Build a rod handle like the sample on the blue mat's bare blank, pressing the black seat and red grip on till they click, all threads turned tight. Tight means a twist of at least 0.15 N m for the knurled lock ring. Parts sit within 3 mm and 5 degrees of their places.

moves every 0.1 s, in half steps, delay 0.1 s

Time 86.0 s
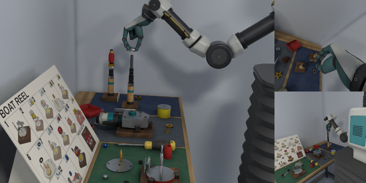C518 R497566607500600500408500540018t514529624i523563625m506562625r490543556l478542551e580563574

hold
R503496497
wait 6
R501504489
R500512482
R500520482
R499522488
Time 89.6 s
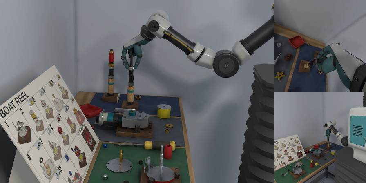C518 R496585604500600500408500540017t514529624i523562625m506561625r490543556l478542551e586571571

hold
hold
R501496498
hold
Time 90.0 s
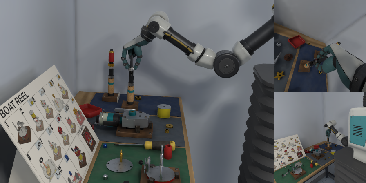C518 R497586604500600500408500540017t514529624i523562625m506561625r490543556l478542551e587571571

hold
R501506498
R501514498
R501524498
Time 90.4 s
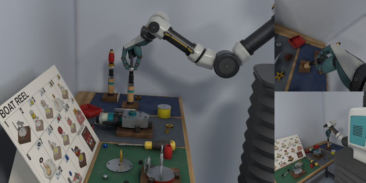C518 R497587604500600500408500540017t514529624i523562625m506561625r490543556l478542551e587571571

R501524498
R501520498
R501514498m500496499
hold
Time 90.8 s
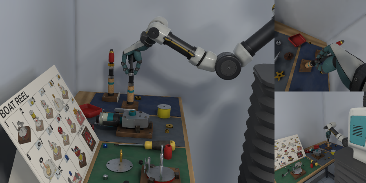C518 R497591604500600500408500540017t514529624i523562625m506561625r490543556l478542551e588573571

R501502498
hold
hold
Rt500505499i500498499m500498499
R502500500t500501500i500501500m500500501
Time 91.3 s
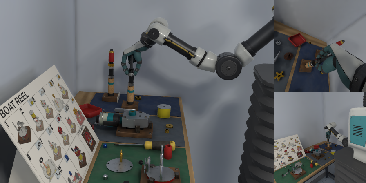C518 R496592604500600500408500540017t514529624i523562625m506561625r490543556l478542551e589573571

Rt500498500i500502500m500502500
Rt500497500i500504500m500504500
hold
hold
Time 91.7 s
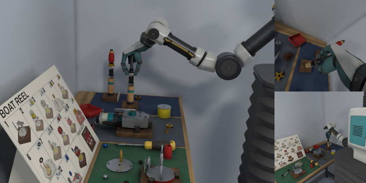C518 R496592604500600500408500540023t514526624i524564625m506563625r490543556l478542551e589573571

Rt500499500m500501500
R503488495500498500500t500494500i500507500m500509500r500498504l500499503
R503476495500494500500i500508500r500499503
R501454498500488500500t501496500r500498506l501498506
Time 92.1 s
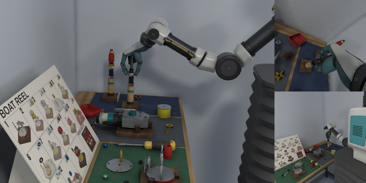C518 R497592604500600500408500539029t514524624i524568625m506568625r490543557l478541551e589573571

R502432500500482500500r500499504l500499503
R502414500500478500500r500500504
R502404500500480500500r500500502l500500502
R503398505500486500500r500500502
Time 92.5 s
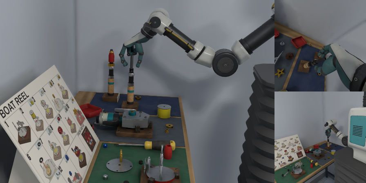C518 R497583604500600500405500531039t515520624i524574625m506574625r490541562l478540556e585569574

R506400509r500500502
R511418520500498500500r500500502l501500502
R518448532r500499501
R524490546r500499501
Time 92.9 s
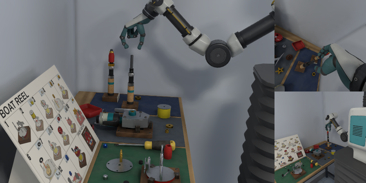C518 R497562606500600500403500523040t515520624i524574625m506574625r490541565l478540558e579562578

R529530557
R527562559500498500500
R527580559
R524592554
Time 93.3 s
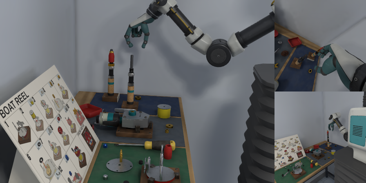C518 R502566617500600500403500522040t515520624i524574625m506574625r490540566l479540559e585564588

R518596549
R510598541500502502500
R502602534
R498608525500504500500
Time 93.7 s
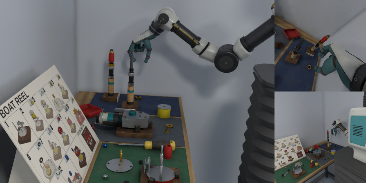C518 R505585627500600500403500522040t515520624i524574625m506574625r490540566l479540559e595571595

R499606519502502500500
R502604516
R506600515
R507580513
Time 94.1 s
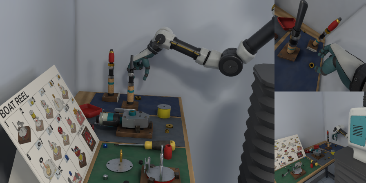C518 R505608632501600500403501523040t515520624i524574625m506574625r490540566l479540559e599575595

R508558508
R505532503
hold
R501500498
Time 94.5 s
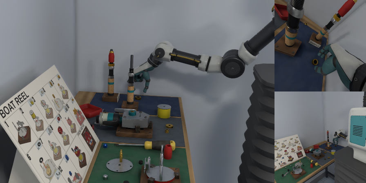C518 R506621635500600500403500523040t515520624i524574625m506574625r490540566l479540559e601576594

hold
hold
R501496498500498500500
hold
hold
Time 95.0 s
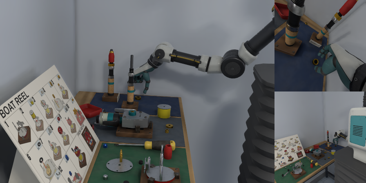C518 R506622635500600500403500523040t515520624i524574625m506574625r490540566l479540559e601576594

R500508500
R498520500
R498530500
R500528498
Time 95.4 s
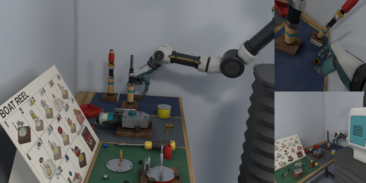C518 R506625635500600500403500523040t515520624i524574625m506574625r490540566l479540559e600576594

R501524498
R501516498
hold
hold
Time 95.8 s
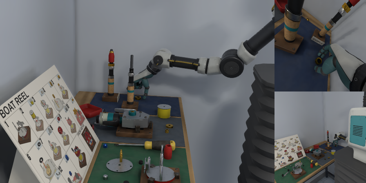C518 R505629635500600500403500523040t515519624i524574625m506574625r490540566l479540559e600575594

hold
Rt500505500i500497500m501495500
R501496498
Ri500497500m500495500
Rt500504500i500497500m500495500
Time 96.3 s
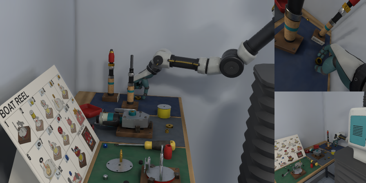C518 R505629635501600500403501523033t515523624i524571625m507570625r490540566l479540559e599575594

R501496498t500504500i500497500m500495500
Rt500504500i500497500m500495500
Rt500504500i500497501m500495500
Rt500499500i500497501m499500500
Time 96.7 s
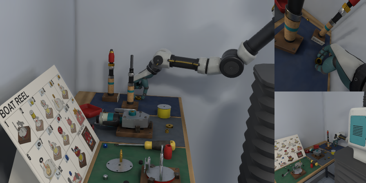C518 R505629635500600500403500523025t515526624i524568625m507564626r490540566l479540559e599575594

Ri500496500m500501500
Ri500494500
Ri500494500
R501494498t500503499i500499499m500498499
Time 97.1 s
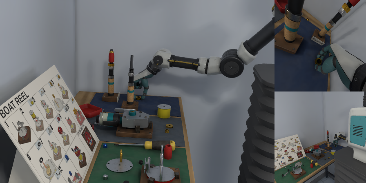C518 R505629635500600500403500523025t515524624i524563626m506565626r490540566l479540559e600575594

R501490498t501509498i499498498m500496498r500500499l500500499
R501480498t501514497i499496498m500494498r500500497l500500497
R502472500t501514497i499494498
R502470500r500500497l501500497
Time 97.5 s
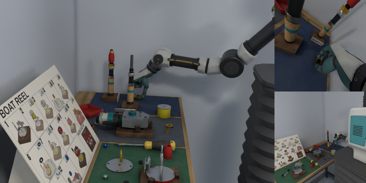C518 R505627635500600500403500523021t515527624i524564625m507563625r490540564l479540557e600575594

R501472498t500508499i499495499m499496499r500500497
R501478498r500500497l501501498
Rr500500497l500500498
Rr500500497l500500498
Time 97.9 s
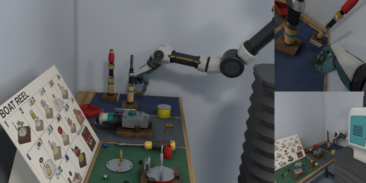C518 R505623635500600500403500523022t515527625i523563625m506563625r490540561l479540555e600575594

hold
R501494498r500501498l500501498
R501492498
R501480496
R500466494500496500500r499501499l500501499
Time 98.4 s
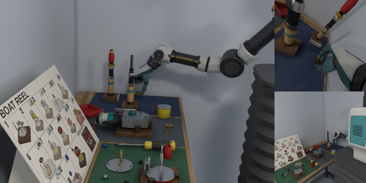C518 R505623635500600500403500523022t515527625i523563625m506563625r491541558l479541552e600575594

R499446488500488500500
R496430483500478500500
R490410478500472500500r500501499
R484398479500468500500
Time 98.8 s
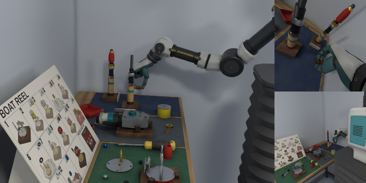C518 R505614633500600500401500515022t515527625i523563625m506563625r490541557l478542551e600574596

R481390482500468500500
R478390487500470500500t500510497m500495498r500501500
R477386489498472500500
R477388491498474500500t500512497i499493498m500494498
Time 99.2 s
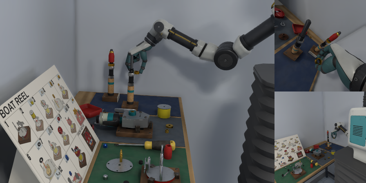C518 R501594630500600501400500494021t515527625i523563625m506563625r490542556l478542551e593567599

R479388489500472500500t500510498i500494499m500495498
R480390484500468500500
R481406480500464500500
R485424475500464500500
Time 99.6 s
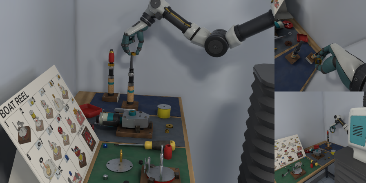C518 R496573628500600500403500474021t515527624i524563626m506563625r490543556l478542551e583554602

R491448471500462500500
R496466468500462500500
R500486465500462500500
R503498462500462500500
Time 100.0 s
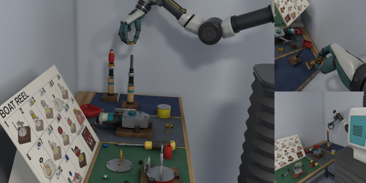C518 R494562623500600500413500450021t515527624i524563626m506563625r490543556l478542551e577544601

R506510459500462500500
R506514459500462500500
R508518457500462500500
R508516457500466500500
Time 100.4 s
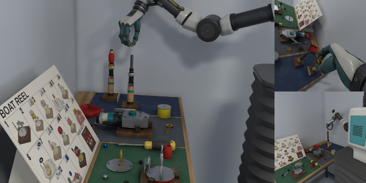C518 R494563616500600500429500429021t515527624i524563626m506563625r490543556l478542551e575541599

R507510463500474500500
R505502470500482500500
hold
R502496493
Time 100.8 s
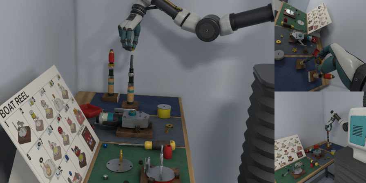C518 R495566609500600500444500417021t515527624i524563626m506563625r490543556l478542551e573541596

R503496497500500500500
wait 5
R505502486
R508508473
R511514468
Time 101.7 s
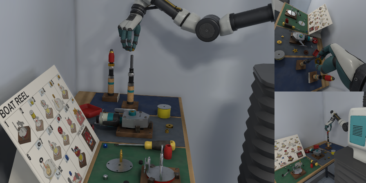C518 R495566608500600500445500417021t515527624i524563626m506563625r490543556l478542551e573541596

R510518473
R506526482
R502536491i498494498m501495499
R501550498
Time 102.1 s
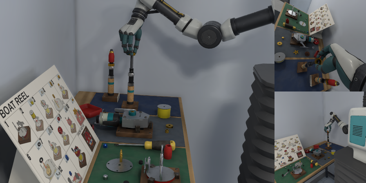C518 R497571603500600500445500417021t515527624i524563626m506563625r490543556l478542551e575547594

R502558500
R503552497
R503534497
R503516497
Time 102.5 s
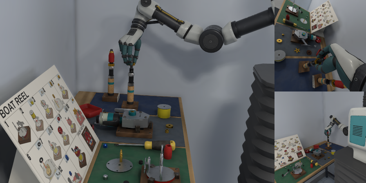C518 R497582603500600500445500416021t515526625i523562625m507563626r490543556l478542551e577551593

R503506497
R501500496
hold
R499498496
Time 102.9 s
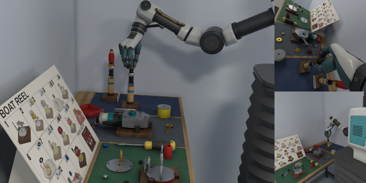C518 R497584603500600500445500417021t515526625i523562625m507563626r490543556l478542551e577552593

R498496499
R500496500
R502496501
R504496501
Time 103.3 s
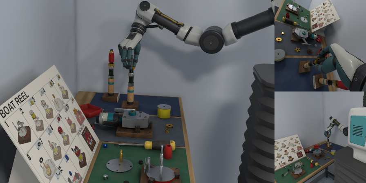C518 R496585603500600500445500416021t515526625i523562625m507562626r490543556l478542551e577552593

R506498500
R508498498t501511497m499495497
R507498496
R505498495t501513497m500494497
